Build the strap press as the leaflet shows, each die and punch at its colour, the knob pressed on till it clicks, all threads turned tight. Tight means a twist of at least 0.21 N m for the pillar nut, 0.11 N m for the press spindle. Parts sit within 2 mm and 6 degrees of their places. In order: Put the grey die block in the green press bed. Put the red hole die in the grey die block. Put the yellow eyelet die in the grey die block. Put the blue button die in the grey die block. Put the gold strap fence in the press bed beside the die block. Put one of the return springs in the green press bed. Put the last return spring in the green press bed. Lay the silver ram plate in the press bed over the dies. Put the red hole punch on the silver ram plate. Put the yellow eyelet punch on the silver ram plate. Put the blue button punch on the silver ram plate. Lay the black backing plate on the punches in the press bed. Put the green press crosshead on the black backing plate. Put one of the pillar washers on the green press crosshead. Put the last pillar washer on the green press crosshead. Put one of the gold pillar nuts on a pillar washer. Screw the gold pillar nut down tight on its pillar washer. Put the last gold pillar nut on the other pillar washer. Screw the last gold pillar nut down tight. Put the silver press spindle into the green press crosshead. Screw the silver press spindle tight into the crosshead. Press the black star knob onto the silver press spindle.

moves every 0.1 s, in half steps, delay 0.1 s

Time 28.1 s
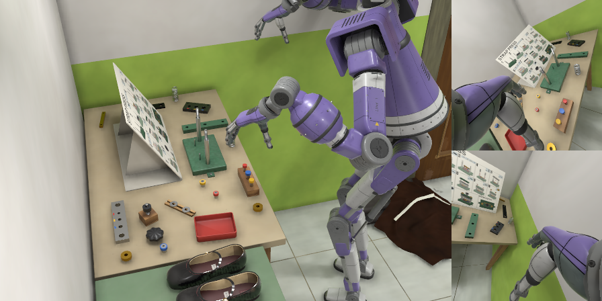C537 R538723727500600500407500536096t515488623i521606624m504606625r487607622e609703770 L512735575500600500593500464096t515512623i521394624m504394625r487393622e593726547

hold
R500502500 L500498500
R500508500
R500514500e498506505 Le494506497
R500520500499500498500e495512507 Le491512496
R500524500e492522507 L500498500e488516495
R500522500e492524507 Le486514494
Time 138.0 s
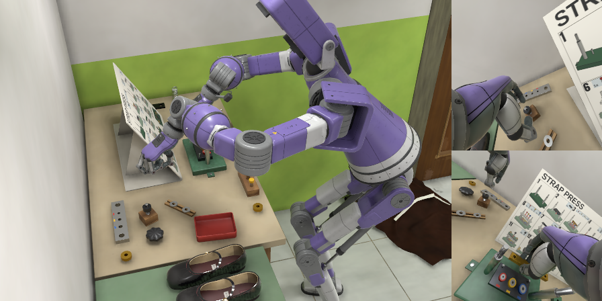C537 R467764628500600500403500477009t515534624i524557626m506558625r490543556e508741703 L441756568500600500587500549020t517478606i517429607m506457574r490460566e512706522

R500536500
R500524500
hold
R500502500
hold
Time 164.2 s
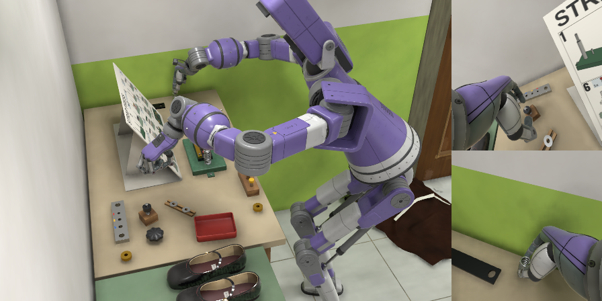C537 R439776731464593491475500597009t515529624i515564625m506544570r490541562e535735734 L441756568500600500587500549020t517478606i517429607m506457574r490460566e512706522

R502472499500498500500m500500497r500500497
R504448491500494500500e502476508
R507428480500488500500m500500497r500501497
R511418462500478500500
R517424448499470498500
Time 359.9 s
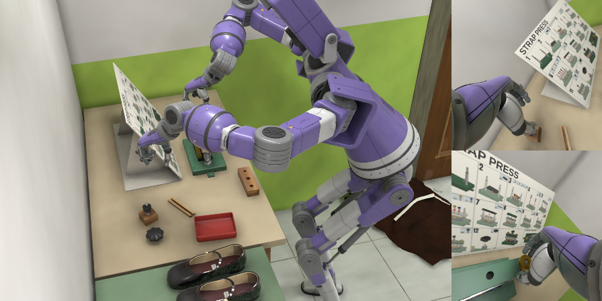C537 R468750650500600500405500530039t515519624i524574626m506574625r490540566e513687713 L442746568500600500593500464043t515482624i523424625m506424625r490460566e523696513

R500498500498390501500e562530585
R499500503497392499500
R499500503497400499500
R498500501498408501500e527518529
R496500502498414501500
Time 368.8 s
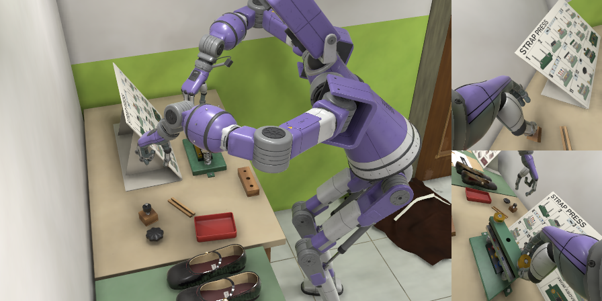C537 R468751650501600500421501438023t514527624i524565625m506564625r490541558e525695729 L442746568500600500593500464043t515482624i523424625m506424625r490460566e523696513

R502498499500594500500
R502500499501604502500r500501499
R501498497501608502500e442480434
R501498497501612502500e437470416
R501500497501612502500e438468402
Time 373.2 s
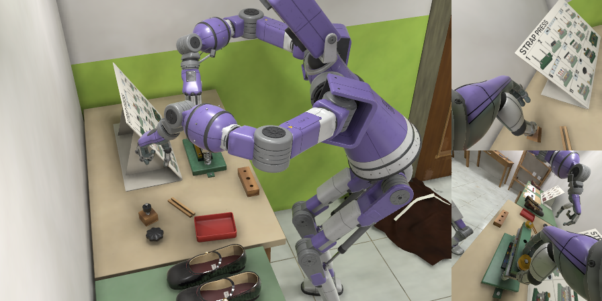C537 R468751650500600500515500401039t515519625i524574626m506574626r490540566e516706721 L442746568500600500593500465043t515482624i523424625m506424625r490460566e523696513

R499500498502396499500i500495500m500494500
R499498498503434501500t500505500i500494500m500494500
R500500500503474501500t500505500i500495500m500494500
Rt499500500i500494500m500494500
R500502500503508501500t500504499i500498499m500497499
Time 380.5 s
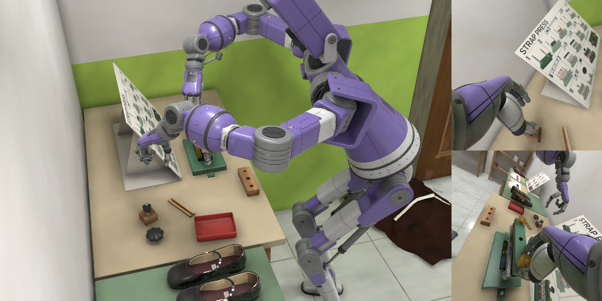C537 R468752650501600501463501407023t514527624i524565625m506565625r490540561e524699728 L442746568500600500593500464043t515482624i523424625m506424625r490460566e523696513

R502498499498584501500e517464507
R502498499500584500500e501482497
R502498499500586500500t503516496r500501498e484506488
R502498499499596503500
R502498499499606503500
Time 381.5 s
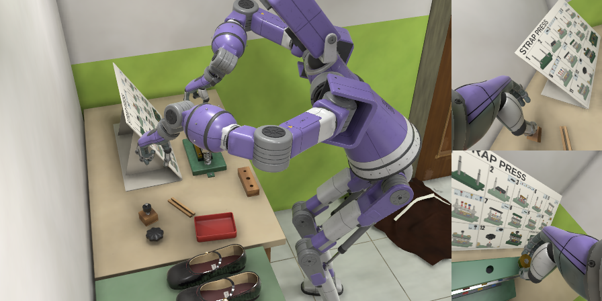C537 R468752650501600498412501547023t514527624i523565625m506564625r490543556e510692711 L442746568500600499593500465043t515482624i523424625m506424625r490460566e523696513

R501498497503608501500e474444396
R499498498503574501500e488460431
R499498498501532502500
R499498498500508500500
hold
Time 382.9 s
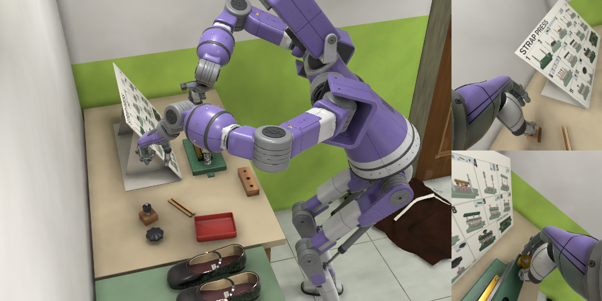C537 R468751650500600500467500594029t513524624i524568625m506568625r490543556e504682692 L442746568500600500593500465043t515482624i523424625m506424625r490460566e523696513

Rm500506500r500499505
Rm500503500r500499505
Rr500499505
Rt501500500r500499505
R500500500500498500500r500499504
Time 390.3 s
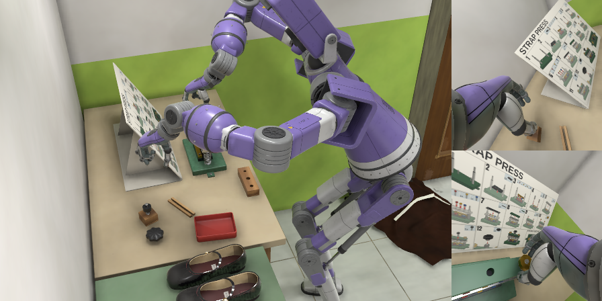C537 R468752650500600500403500524039t514520624i524574626m506574625r490540566e516683715 L442746568500600500593500464043t515482624i523424625m506424625r490460566e523696513

R501500502497394499500e556526574
R499500503499402498500
R498500501498412501500
R498502501497420499500
R498500501497422499500
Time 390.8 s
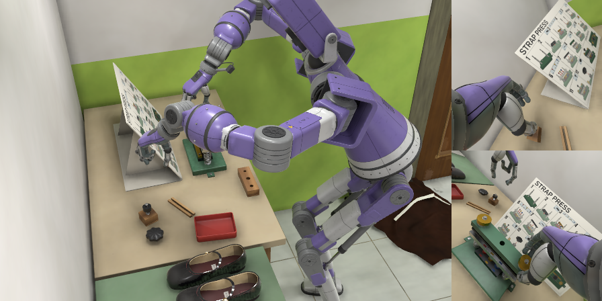C537 R468752650500600501416501446039t514520624i524574626m506574625r490540566e525688727 L442746568500600500593500464043t515482624i523424625m506424625r490460566e523696513

R498498501498422501500e489554506
R498500501500418500500e477576499
R499502503500408500500
R500502500499396498500
R499500498500392500500
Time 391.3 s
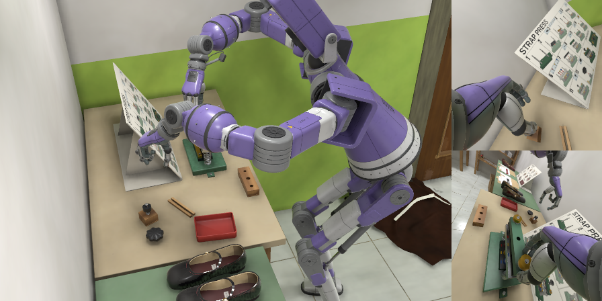C537 R468752650500600500478501403039t514520624i524574626m506574625r490540566e521702727 L442746568500600500593500465043t515482624i523424625m506424625r490460566e523696513

R499502498500390500500t501504500i500496500m500497500
R499502498500390500500t501505500i500494500m500496500e439508417
R499500498502400499500t500505500i500494500m500496500
R500498500503438501500t500504500i500494500m500496500
R500500500503476501500t500504500i500494500m500496500
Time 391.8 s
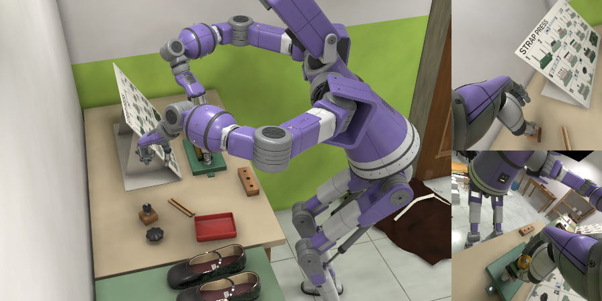C537 R468752650501600499573499431030t515524624i524568626m506570625r490540566e505707706 L442746568500600500593500465043t515482624i523424625m506424625r490460566e523696513

Rt500499500i500494500m500496500
R500500500503510501500t500499500i500499500m500496501
R498500501503550501500m500495500e525490541
R499502503502590499500i499500499m500495500
R500500504500610500500t500502499i499496499m500499499
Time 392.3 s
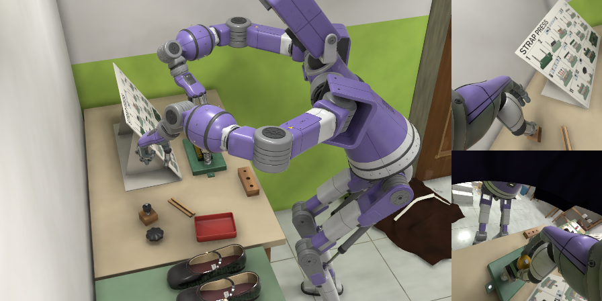C537 R468752650500600501557500418027t515523625i524566626m506565626r490540566e510705714 L442746568500600500593500464043t515482624i523424625m506424625r490460566e523696513

R499500503500610500500t501509498i499493498m500495498r500500499e561484576
R496500502498612501500t501515497i499491498m500491497r500500497
R496500502498610501500t502518496i499489497m499489496e558462553 Le502500499
R499498503498600501500t501517496i498490497r500500497
R499498503498590501500r500500497
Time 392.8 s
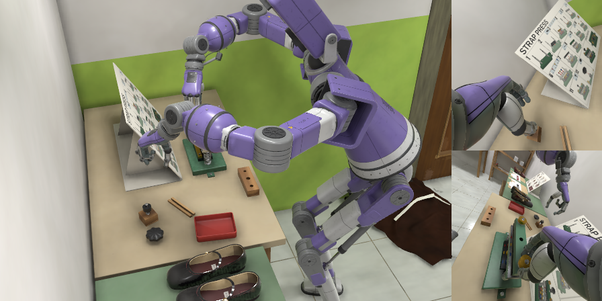C537 R468752650501600501463501407023t515527624i525564626m506565626r490540563e524698728 L442746568500600500593500464043t515482624i523424625m506424625r490460566e523696513

R499500503499584503500i498490497
R501500502501584502500r500500497
R499500503500586500500e484504488
R498500501500596500500r500501497 Le500500500
R499500503501606502500e453488450
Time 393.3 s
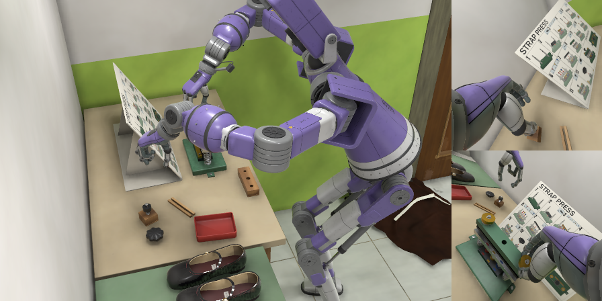C537 R468752650501600500408501460023t515527624i524564626m506565626r490540559e522696726 L442745568500600500593500465043t515482624i523424625m506424625r490460566e523696513

R501498502501608502500
R500498500501610502500r500501499e438478418
R500500500500612500500e439474403
R502500499502610499500e448472403
R502500499504610498500r500501499e462454400
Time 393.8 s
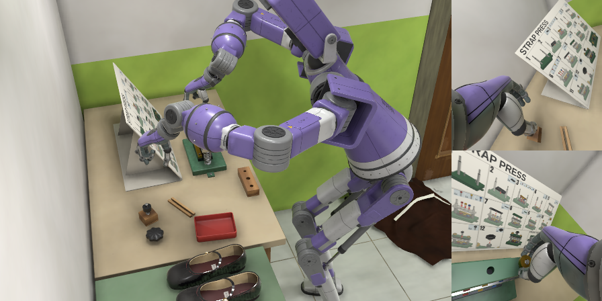C537 R468752650500600498417501556023t515527624i524563626m506565626r490542557e507690706 L442746568500600500593500464043t515482624i523424625m506424625r490460566e523696513

R502500499504608498500e475444398
R504498498503574501500e488460431
R504498498503532501500
hold
R502500499499500498500
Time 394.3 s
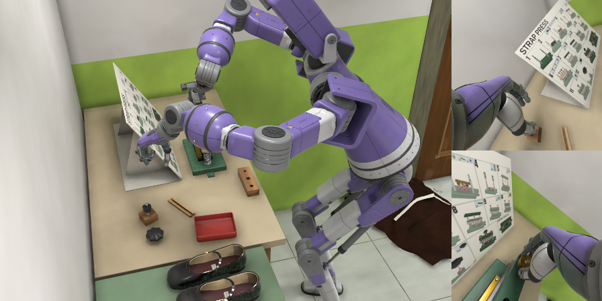C537 R467752650499600500467499594023t515527624i524563626m506565626r490543556e504682691 L441746568500600500593500464043t515482624i523424625m506424625r490460566e523696513

hold
Rt501514496i498492497m500491496
Rt500506499i499496499m500496499
Rt500499500i500501500m500501500
Rt500499500
Rt500498500i500502500m500502500
Rt500498500i500502500m500502500
Rt500496500i500504500m500505500r500500501
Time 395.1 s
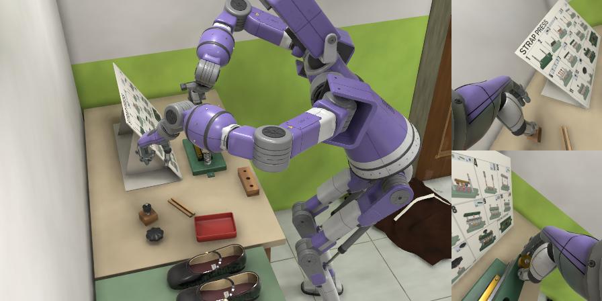C537 R468752650500600500467500594027t515525624i524566626m506568626r490543556e504682692 L442746568500600500593500465043t515482624i523424625m506424625r490460566e523696513

Rt500494500i500509499m500507499r500498505
Rt500496500i499507499m500505499r500499505
Rm500502499r500499505
Ri500501500r500499505
Rr500499505
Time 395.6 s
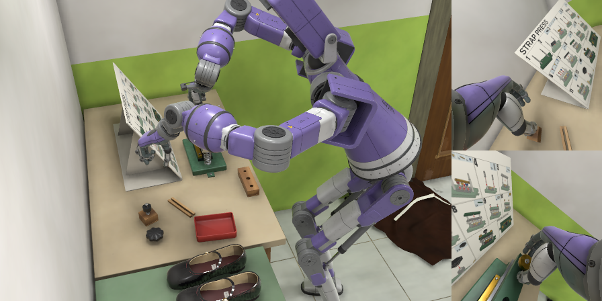C537 R468752650500600500466500594040t515520624i524574625m506574625r490541562e504682692 L442746568500600500593500465043t515482624i523424625m506424625r490460566e523696513

R500500500500498500500
R500500500500464500500i500499500
R500498500500418500500e525488555
R501498502500392500500
R501500502500388500500e546500593
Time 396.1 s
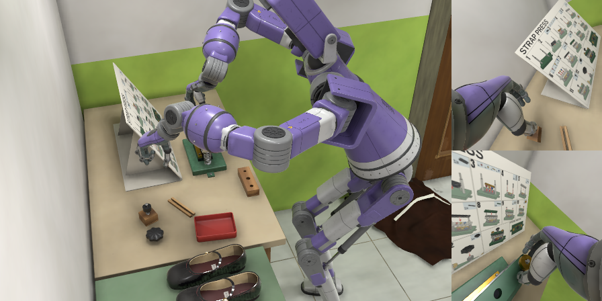C537 R468752650500600500426500567039t515519624i524574625m506574625r490540566e508681701 L442746568500600500593500464043t515482624i523424625m506424625r490460566e523696513

R500500500498388501500
R500500500498384501500e561516597
R501500502498390501500
R501500502498394501500
R499500503500402500500
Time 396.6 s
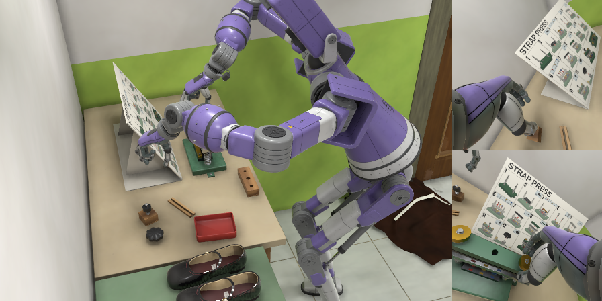C537 R468752650501600500402501482039t515519624i524574625m506574625r490540566e520684720 L442745568500600500593500464043t515482624i523424625m506424625r490460566e523696513

R498500501500412500500
R498500501497420499500
R498498501497422499500
R497500499497422499500e486556503
R497500499498418501500e474568494
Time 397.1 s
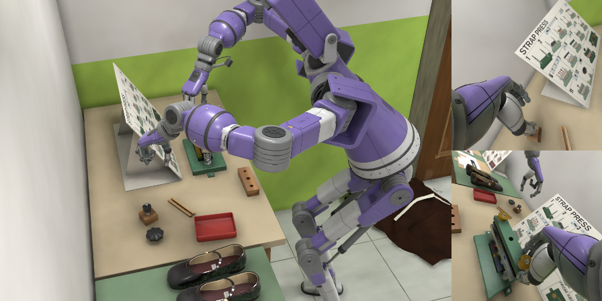C537 R468752650500600500449501414039t515519624i524574625m506574625r490540566e524695728 L442745568500600500593500465043t515482624i523424625m506424625r490460566e523696513

R499502503500410500500
R501502502500398500500
R499500498500388500500
R499500498500388500500e437516425
R499502498502386499500
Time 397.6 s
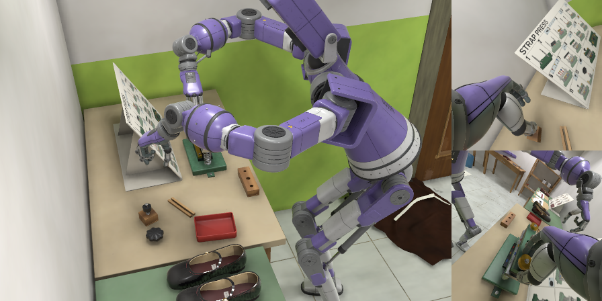C537 R468752650500600499540500408039t515519624i524574625m506574625r490540566e512705716 L442746568500600499593500465043t515482624i523424625m506424625r490460566e523696513

R500502500502388499500t500502500i500499500m500498500e443502406
R502500499502384499500t500505500i500496500m500495500
R499500498503388501500e460484405
R499500498503422501500t500505500i500496500m500495500
R500498500505470502500t500504500i500496500m500495500e492478473
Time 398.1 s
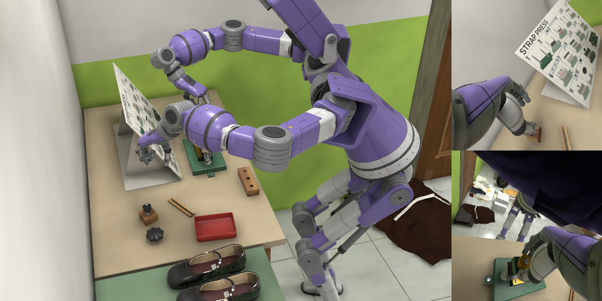C537 R468752649501600498597499477031t515523624i524570625m506569625r490540566e500704695 L442746568500600500593500465043t515482624i523424625m506424625r490460566e523696513

Rt500499500i500496500m500495500
R499500503503502501500i500496500m500495500
R498500501500536500500i500496500m500495500
R498500501501578502500i500496501m501500500
R499500503501602502500t501506499i499499500m500497499
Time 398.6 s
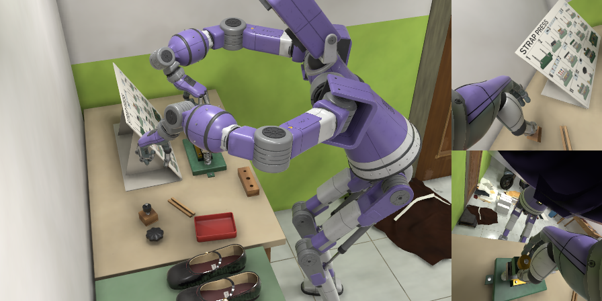C537 R468752650500600501589500455027t515523625i524565626m506565626r490540566e502703700 L442746568500600500593500465043t515482624i523424625m506424625r490460566e523696513

R499500503500610500500t502518496i498494498m500492496r500500498e548500593
R498500501500610500500t503528491i498489495m499485493r500500497
R498500501498608501500t503529489i498486494m499483492
R498500501498610501500t502529490i498485495m499482493r500500497e562482578
R498498501498610501500r500500497
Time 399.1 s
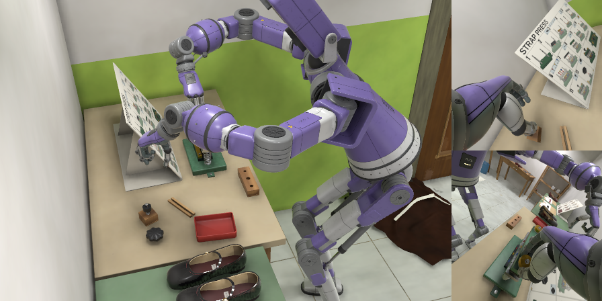C537 R468752650501600501512501401022t516528624i524564625m507565625r490540563e516702721 L442746568500600500593500464043t515482624i523424625m506424625r490460566e523696513

R498498501498604501500
R498498501498592501500t502528489m499482492r500500497
R498498501496574502500e526466515
R498498501496544502500
Rr500501498
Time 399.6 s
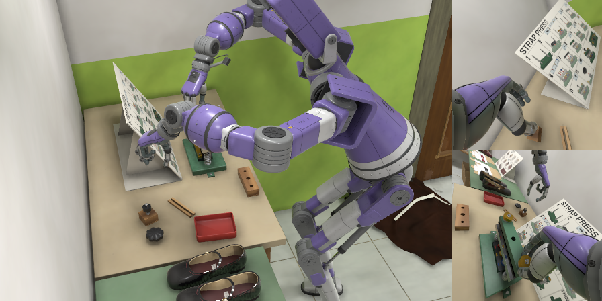C537 R468752650500600499443500418022t516527624i524563625m507565626r490540559e525694729 L442745568500600500593500464043t515482624i523424625m506424625r490460566e523696513

R498498501500502500500t501526491i498488496m498484493
Rt501528489i498487495m498483492r500501498
Rt501529489m498482492r500501499
Rr500501499
Rr500501499
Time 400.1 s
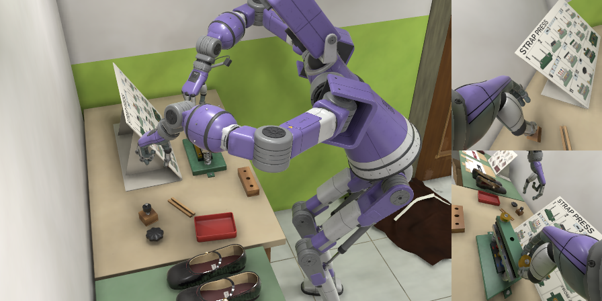C537 R468752650501600499442500419022t516527624i524563625m506565626r490542556e525694729 L442746568500600500593500465043t515482624i523424625m506424625r490460566e523696513

hold
R498498501501510502500
R499500503503538501500
R499500503502564499500e497492495
R498498501500564500500e494506497
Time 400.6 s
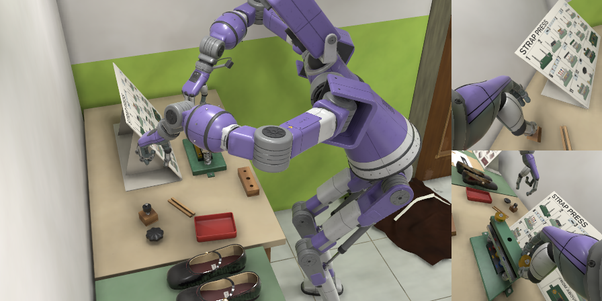C537 R468752650501600500423501436022t516528624i524563625m505565626r490543555e525693728 L442746568500600500593500465043t515482624i523424625m506424625r490460566e523696513

R499498503498538501500
hold
hold
hold
R499498503502544499500e482514487
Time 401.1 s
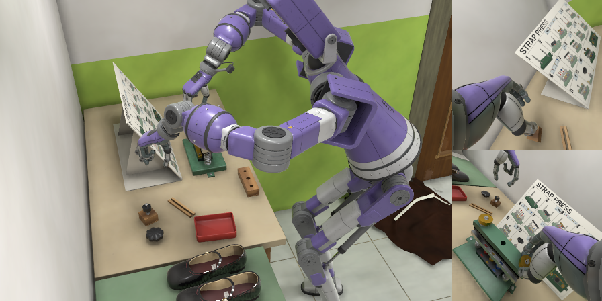C537 R468752650500600499414500450021t515527624i524563625m505565626r490543555e525694728 L442746568500600500593500464043t515482624i523424625m506424625r490460566e523696513

R499498503502582499500
R498498501501568502500
R501498502501526502500t500526491i497488497m500483493
Rt499521493i498492498m500486494
R499498503500502500500t500524492i498490497m500484493
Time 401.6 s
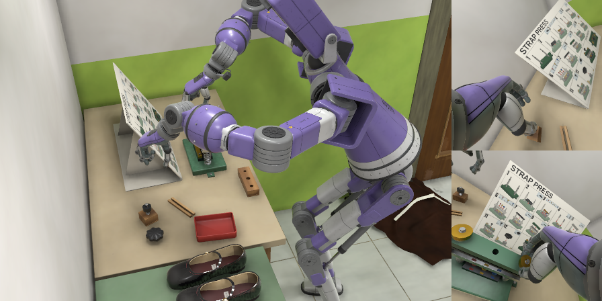C537 R468752650500600499401500488022t515527624i524564625m506565626r490543555e519695724 L442746568500600500593500465043t515482624i523424625m506424625r490460566e523696513

Rt501527490i498487495m500482491
Rt501529489
R501498502500504500500
R501498502502540499500e477484469
R501498502502578499500i497488496
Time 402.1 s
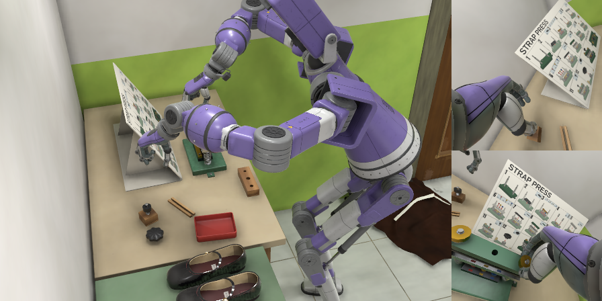C537 R468752650500600499400500501022t513527624i525563625m508566626r490543555e517694721 L442746568500600500593500465043t515482624i523424625m506424625r490460566e523696513

R501498502500566500500
R501498502500528500500t505529489m497481491
hold
Rt509529490m497480491
R502498504502504499500
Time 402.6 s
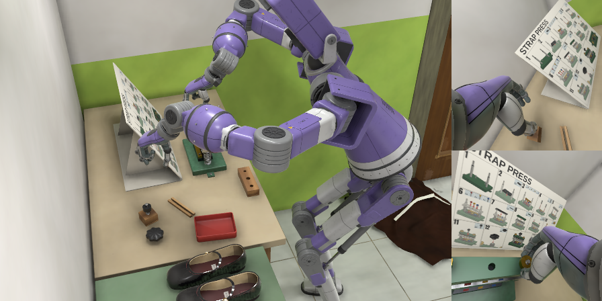C537 R468752649499600499404499529022t511528624i524562625m507566626r490543555e512693715 L442746568500600500593500465043t515482624i523424625m506424625r490460566e523696513

R502498504502522499500
R502498504499540498500
R502498504499534498500e485490472
R502498504502514499500
Rt510529489
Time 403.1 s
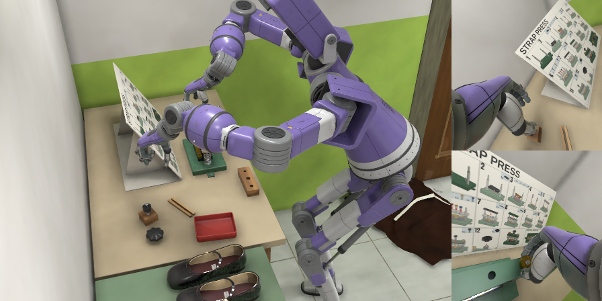C537 R467752649499600499412500548022t510527624i524562625m506566626r490543555e509692710 L441746568500600500593500465043t515482624i523424625m506424625r490460566e523696513

hold
R505498504499504498500
R504498503499522498500
R504498503502540499500
R504498503502534499500
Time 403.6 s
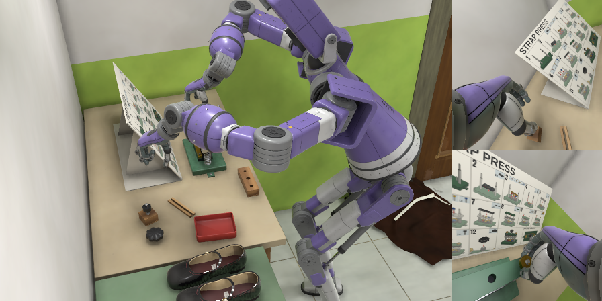C537 R467752650499600500420499560022t511527624i524562625m506566626r490543555e507692706 L441746568500600500593500465043t515482624i523424625m506424625r490460566e523696513

Rt511529489m499479490
hold
Rt513529489
R504498503501504497500
R504498503501524497500e493490483
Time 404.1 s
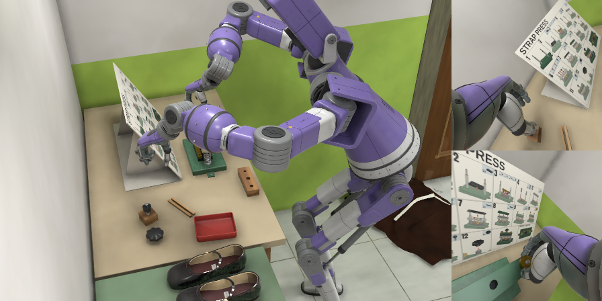C537 R467752650499600500425499566022t511527624i524562625m507566626r490543555e506692705 L441746568500600500593500464043t515482624i523424625m506424625r490460566e523696513

R504500503499542498500t514530489e489476463
R504498503500534500500
hold
hold
Rt512525492i497491497m498483493e502488495 L496502493500490500500t500499500
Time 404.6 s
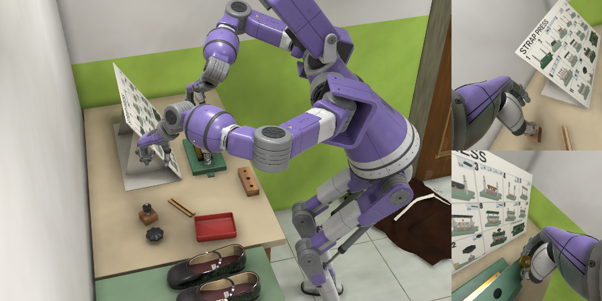C537 R468752650499600500439499579022t512527624i524563625m507564625r490543555e505689700 L442746568500600500593500464043t515482624i523424625m506424625r490460566e523696513

R502500499499502498500t504510498i499495499m499495498 L492508481500480500500
Rt497500500i501499500m501503501e502482492 L487514471500472500500
Rt497499500i501500500m501504501 L485518467500468500500
Rt499499499i500500499m501504500 L483518468501468502500
R500496500t500498499i500501499m500504500 L483520468501468502500
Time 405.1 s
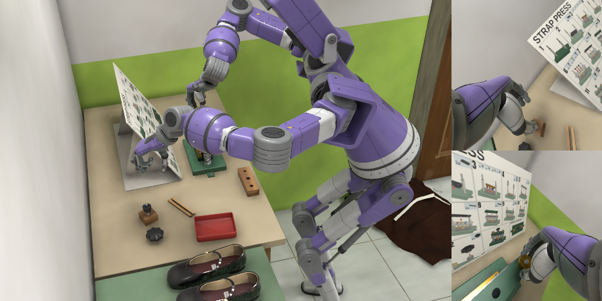C537 R468752650499600500440500580026t511525624i525565626m507567626r490543555e505686699 L439749562500600500599500486043t515482624i523424625m506424625r490460566e523697513

R502472508500494500500t500496500i500504500m500505500r500500501 L485524467500466500500
R503448519500486500500t502492501i500511500m500508500r500499505 L486528469500466500500
R505444534500474500500t503494501i499510501r500498507e538470550 L487532471500468500500
R504454546500466500500t503496500i499506500r500497507 L487538471498470501500
R505466552502462499500t502499500i499501500m499501500r500499505 L489540479498478501500
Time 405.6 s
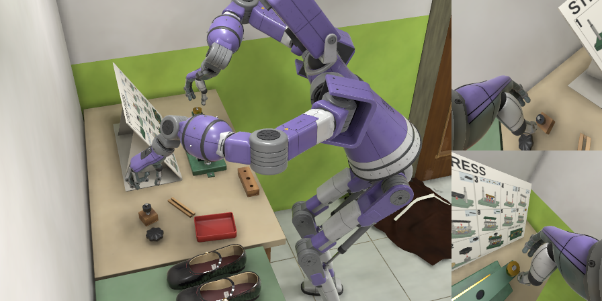C537 R468742655499600500429500571042t513518624i525576626m507576626r490541561e510682705 L434756553500600501599500516043t515482624i523424625m506424625r490460566e521699514

R504474550500462500500r500500504e549516574 L493536488500486500500
R506478549500462500500t501500500e553520574 L497522495
R507482551500462500500 L499508498
R505484552500462500500
R505488552500462500500
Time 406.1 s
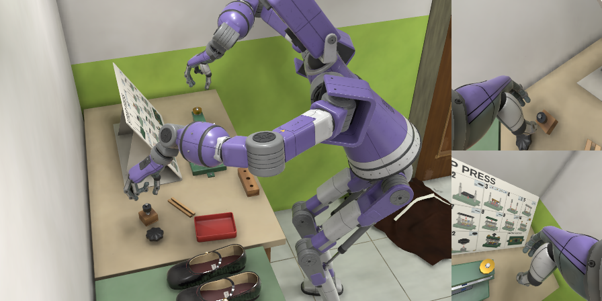C537 R470736668499600500409500542043t515518624i524576625m506576626r490541566e524684724 L433762551500600500597500525043t515482624i523424625m506424625r490460566e520702515

R504490550500462500500
R506492549500462500500
R507492551500462500500
R505494552500462500500
R505496552502462499500
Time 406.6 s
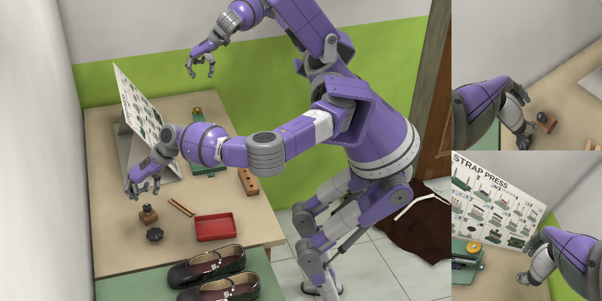C537 R472733683499600499400499505043t515518624i524576625m506576626r490541566e545694740 L433762551500600500597500525043t515482624i523424625m506424625r490460566e520702515

R506500549502462499500
R504502550500462500500
R505506547500464500500
R504510541500470500500
R503514530500478500500
